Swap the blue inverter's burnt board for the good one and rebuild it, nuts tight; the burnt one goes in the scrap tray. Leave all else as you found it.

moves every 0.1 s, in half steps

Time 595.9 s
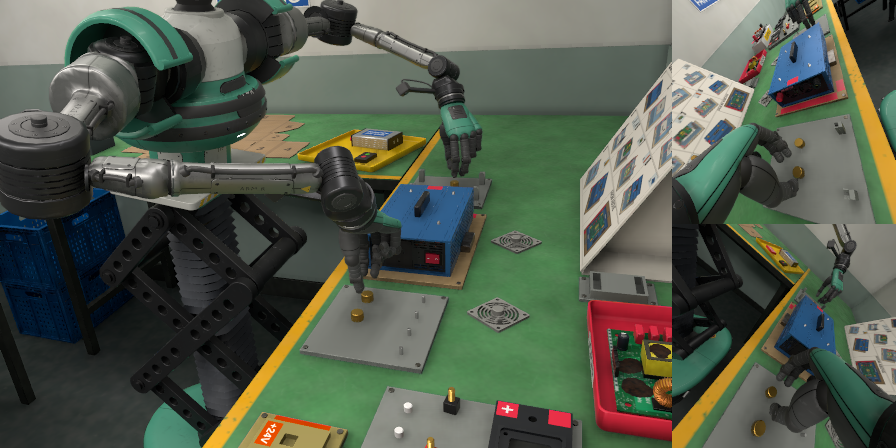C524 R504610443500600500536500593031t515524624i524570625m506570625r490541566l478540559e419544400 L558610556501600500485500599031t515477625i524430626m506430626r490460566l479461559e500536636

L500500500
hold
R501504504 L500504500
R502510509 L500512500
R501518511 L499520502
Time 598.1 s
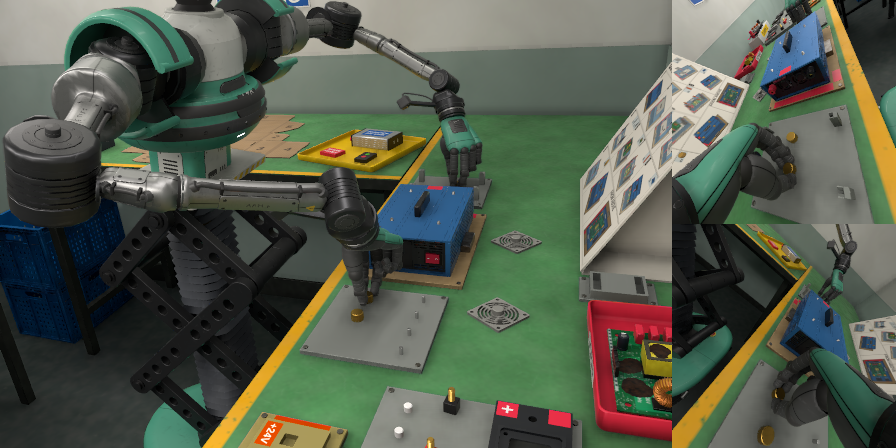C524 R504617445500600500536500593013t515530625i524557626m506559626r490541566l478540559e421547400 L558617556500600500484500599011t515468625i524441626m506441626r490460566l478461559e502537634

Rt501512497i499495498m500497498r500500498l501500499 Lt503475490i498510495m499510494r500500497l501500497
Rt502523492i498492496m499493496r500500497l501500497 Lt503474489i498513495m499512494r500500497
Rt503527490i497488495m499489495r500500497 Lt503476490r500500497l501499497
Rt503524491r500500497l501500498 L500498500m500513494r500500497
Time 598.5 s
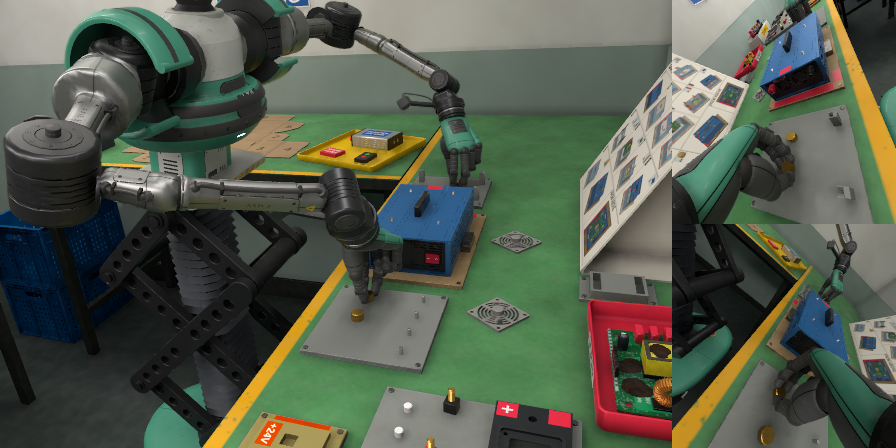C524 R504617445500600500536500593009t515535624i524558625m506559625r490541563l479540557e421547400 L558618556500600500484500599008t515464624i525441626m505441625r490460562l479460556e502537634

Ri497486495m500488495r500500497l500500498 Li496514495r500500497l500500498
Rr500500497l500500498 Lr500500497l500500498
Rr500500497l500500498
Li497514494r500499497l500499498
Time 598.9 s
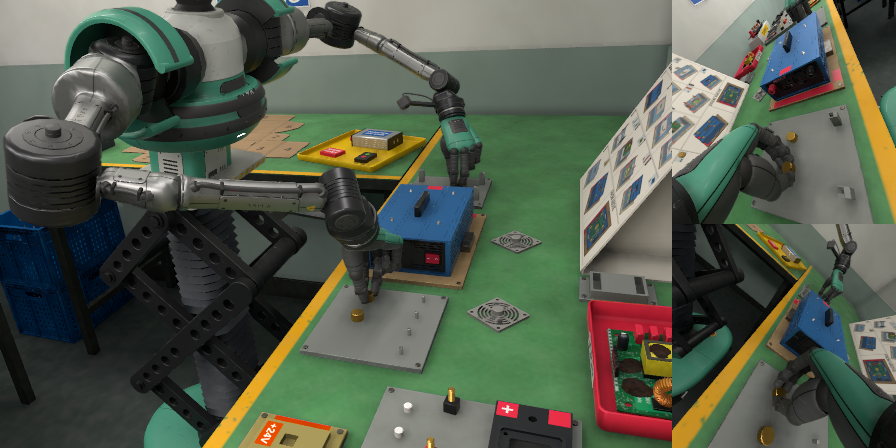C524 R504617445500600500536500593009t515534624i524557626m506559625r490540560l479540554e421547400 L558617556500600500484500599008t515465624i524441626m506441625r490460559l479460553e502537634

Rr500501497l500501498
R500492500500494500500 L500490500500496500500
R500480500500486500500 L500476500500488500500t504477491r500499499l500499499
R500456500500478500500r500501498l500501498 L500450500500478500500
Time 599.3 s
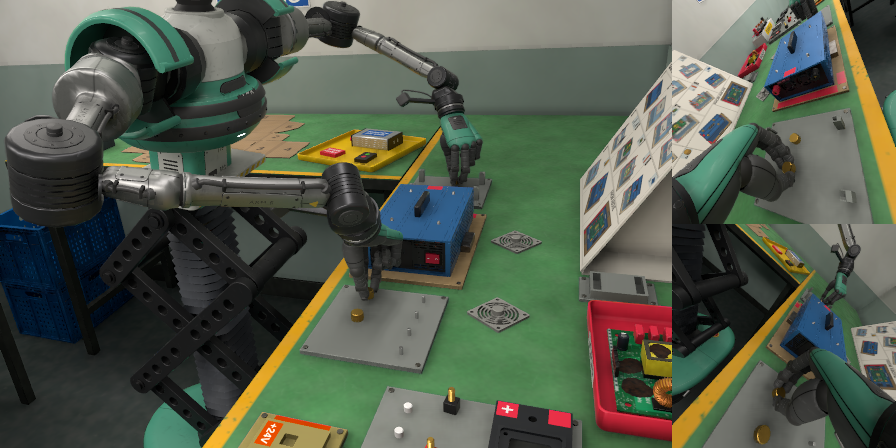C524 R504615445500600500531500595009t515534624i524557626m506559625r490541557l478541552e421547400 L559614556500600500479500598008t515465624i524442625m506442625r490458557l478459551e501537635

R499432502500470500500e513484497 L498422499500468500500
R501414504500464500500e521480498 L494404492500464500500r499499499
R506404508500462500500r499501499e534478499 L485402479498464499500
R525418521500464500500 L468426456498464499500
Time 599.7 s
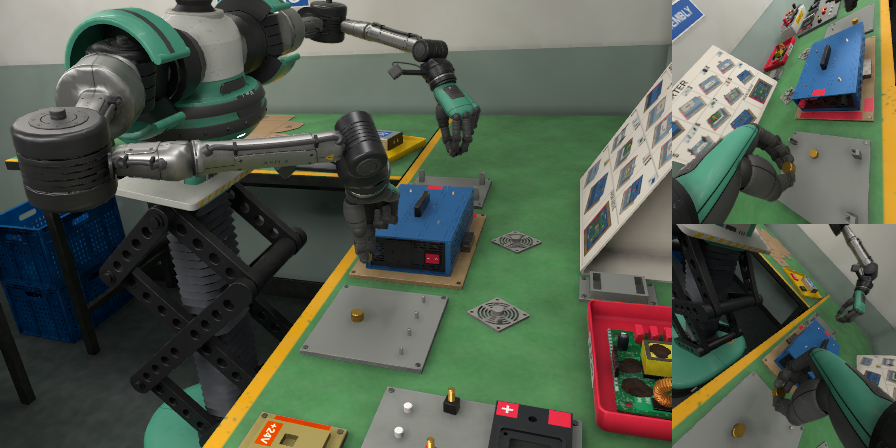C524 R505598446501600500507500600009t515534624i524557626m506559625r490542556l478541551e425543400 L556596554501600500457500590008t515465624i524442625m506442625r490457556l478458551e494535639

R550450545499464502500 L451462429500462500500
R570480563499464502500 L440490409500462500500e537490479
R578496571499464502500 L437500404499462502500e553486467
R580498572500464500500 L436500406498464499500e565480453
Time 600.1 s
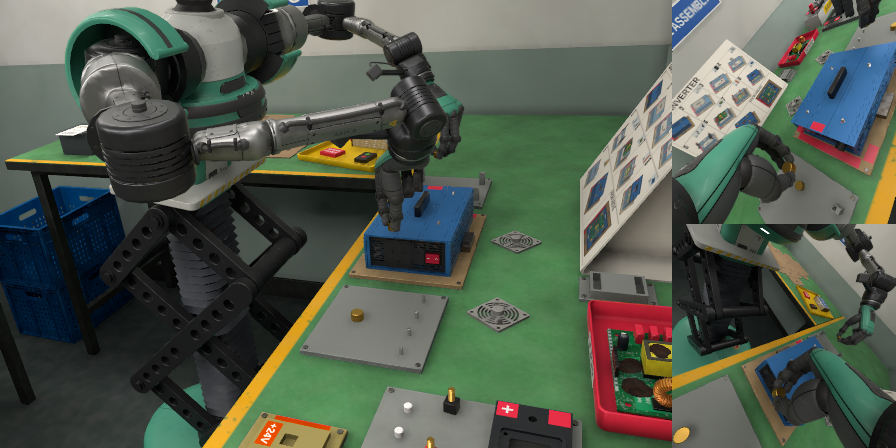C524 R519594458500600500482500598009t515534624i524557626m506559625r490543556l478542551e446544405 L545594536500600501435500576008t515465624i524442625m506442625r490457556l478458551e499534636

R578500571500464500500 L434502407498464499500
R575498568501464498500 L436500408498462499500
R569500565499464498500 L439500411498462499500
R556502553499464498500 L450502426498462499500e576490396
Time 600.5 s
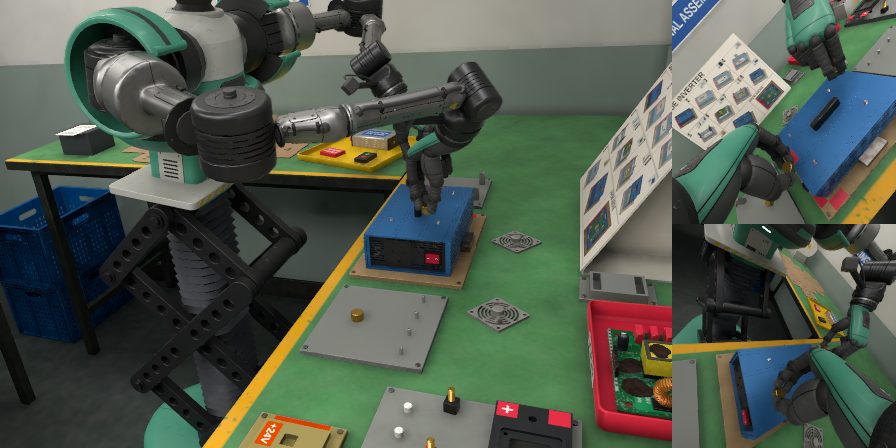C524 R533593472500600500457500590009t515534624i524557626m506559625r490543556l478542551e468545419 L532594519501600500418501558008t515465624i524442625m506442625r490457556l478458551e516531620

R536508535500464500500 L464506449498462499500e557494406
R518510517500458500500 L481510472500458500500e541500424
R506504508500448500500 L491506489499448502500e531502432
R501500502499434498500 L499502498499430502500
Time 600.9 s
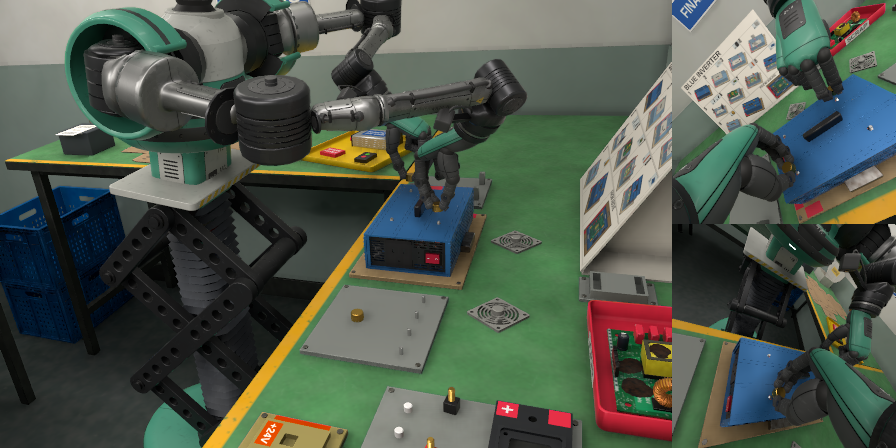C524 R537595475500600500431500572009t515534624i524557626m506559625r490543556l478542551e478545432 L528596514500600500404500528008t515465624i524442625m506442625r490457556l478458551e526530604

R500500500498418499500e539480561 L500498500498410499500
R500500500500416500500e538468560 L500500500498396499500e527510393
R500498500499426502500 L498500499500390500500e518480389
R500498500500450500500e516474531 L498500499500398500500e508454401
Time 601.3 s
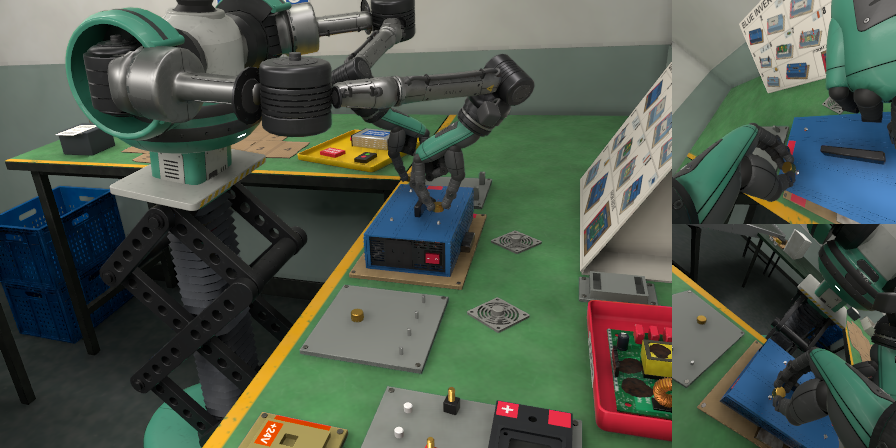C524 R537595475500600500404500527009t515534624i524557626m506559625r490543556l478542551e485540443 L528596514500600500409500459008t515465624i524442625m506442625r490457556l478458551e531531585

R498498499500476500500 L498496499501418498500e499448421
L500498500500446500500e496464453
hold
R499500502498500499500
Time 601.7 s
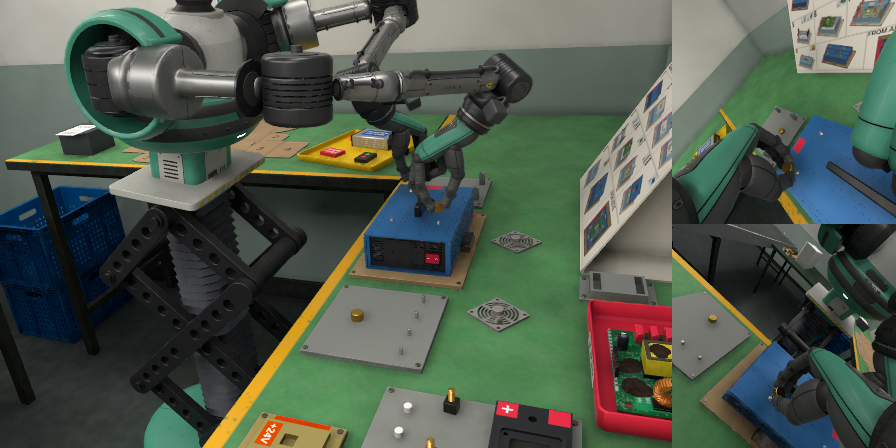C524 R537595475500600500402500521009t515534624i524557626m506559625r490543556l478542551e486538444 L528596514500600500426500432008t515465624i524442625m506442625r490457556l478458551e531523574

L499500502502500501500
L500498500
hold
R500500500 L500500500
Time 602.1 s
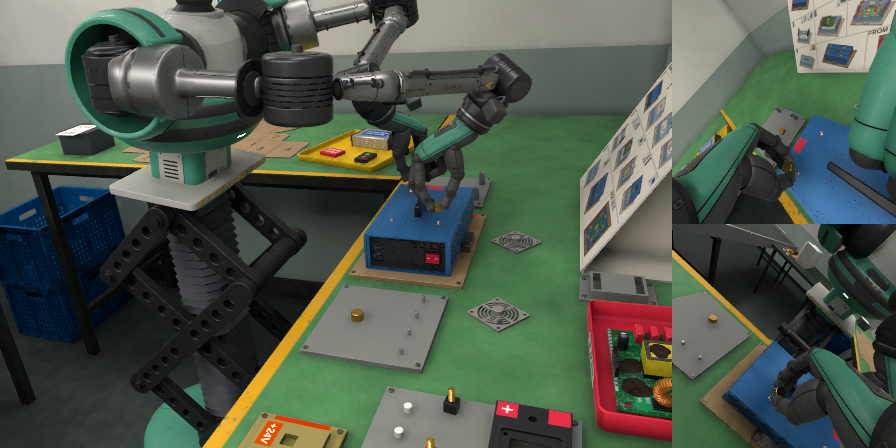C524 R537595475500600499402501521009t515534624i524557626m506559625r490543556l478542551e486538444 L528596514500600501427501432008t515465624i524442625m506442625r490457556l478458551e531523574

R500508500 L500510500e499496496
R502518499 L498518499e500494494
R501520498 L499520498e499492489
R501518498 L501516498e500494494
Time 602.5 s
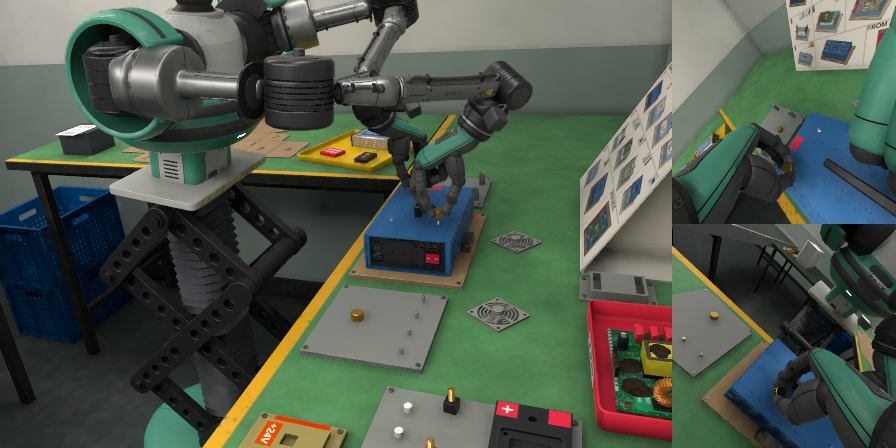C524 R537598475500600499402500521009t515534624i524557626m506559625r490543556l478542551e486540445 L528599514500600501427501432008t515465624i524442625m506442625r490457556l478458551e530522572

R500512500 L500512500e499494496
R500510500 L498508501
R499506502 L498504501498500499500
L500502500
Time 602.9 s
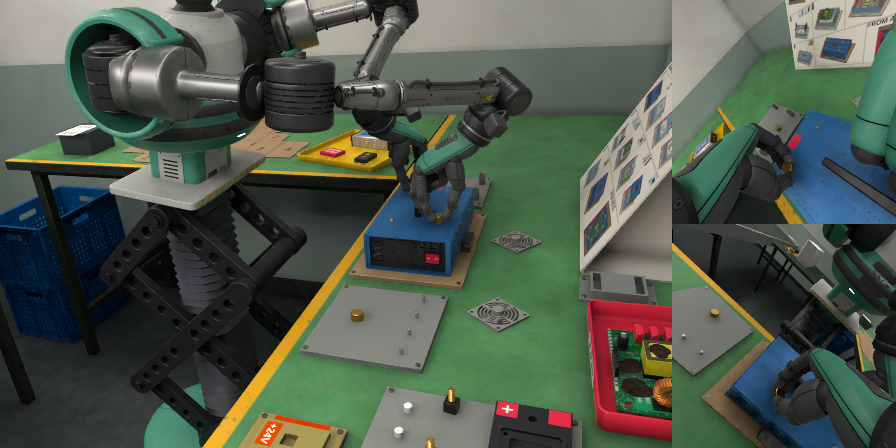C524 R537600475500600499402500521009t515534624i524557626m506559625r490543556l478542551e486541446 L528601514500600500427501432009t515466624i524442625m506442625r490457556l478458551e530522572

hold
hold
R500498500500522500500 L501500498500522500500
R500498500501548498500 L501500498500548500500
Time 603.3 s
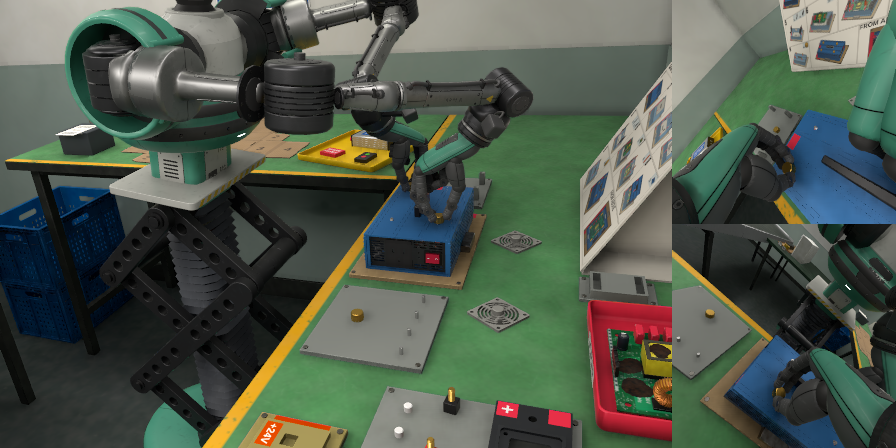C524 R537600475500600499405500530009t515534624i524557626m506559625r490543556l478542551e486541445 L528601514500600501421501439009t515466624i524442625m506442625r490457556l478458551e530522572

R500500500501580498500 L500498500500578500500
R500500500501602498500e456510420 L500500500500600500500e491470572
R502500501501614498500 L500500500500614500500
R502500501501616498500 L498498499502616501500
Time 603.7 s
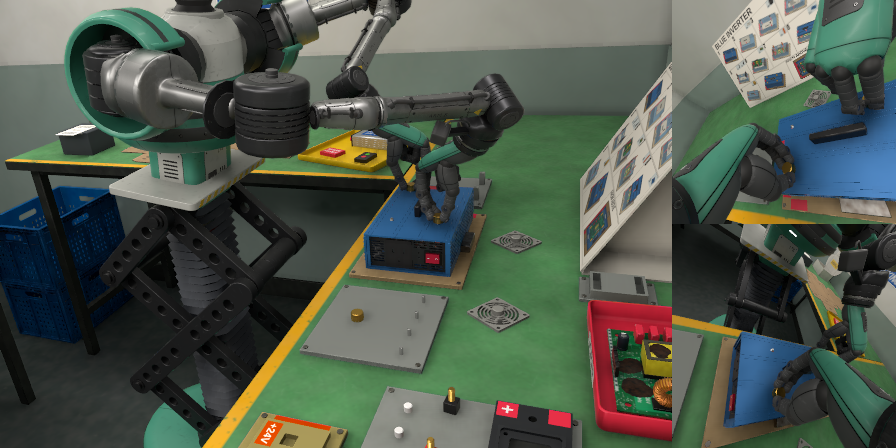C524 R537600475500600499446501584009t515534624i524557626m506559625r490543556l478542551e478543431 L528601514501600500400501504009t515466624i524442625m506442625r490457556l478458551e529517585

R502500499502616499500e423500411 L498498499501616502500
R502500499502616499500 L498500499501616502500e463532629
R502500499501612498500 L498500501500614500500
R502500499501608498500 L498500501500608500500
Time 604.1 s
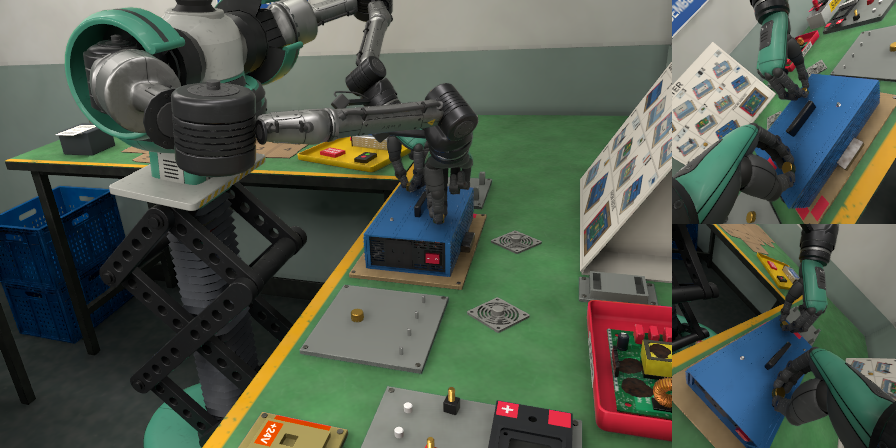C524 R537600475500600499521501598009t516534624i524557626m506558625r490543556l478542551e463542415 L528601514501600501433500574009t515465624i524442625m506441626r490457556l478458551e522520609

R503500497501592498500e446472461 L498500501499592502500
R501500496501576498500 L500500500499576502500
R503500497499564498500 L500500500499566502500
R503500497499562498500 L500500500502560501500e501482490
